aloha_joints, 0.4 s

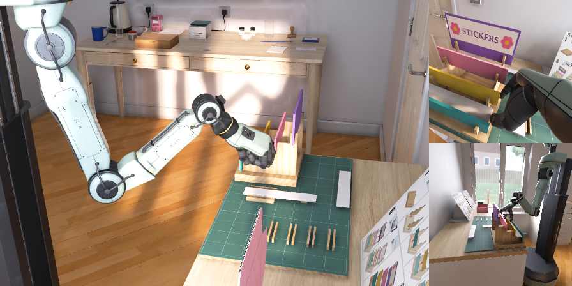R joints -18 7 122 1 -86 35, 580 205 83, 7 40 -91, 99 -16 0, 27, tips 20 24 148, 20 88 150, 8 52 89, -13 49 79. Torso joints 621. Base. Camera 594 -1201 793, -9 90 -42, 100 9 -2
[-0.309, 0.130, 2.130, 0.014, -1.506, 0.616, 0.23, 0.020, 0.024, 0.148, 0.020, 0.088, 0.150, 0.008, 0.052, 0.089, -0.013, 0.049, 0.079, 0.621, 0.000, 0.000, 0.000]

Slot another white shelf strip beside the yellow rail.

[-0.285, 0.126, 2.153, 0.032, -1.525, 0.598, 0.23, 0.020, 0.024, 0.149, 0.020, 0.088, 0.150, 0.008, 0.052, 0.090, -0.013, 0.048, 0.079, 0.621, 0.000, 0.000, 0.000]
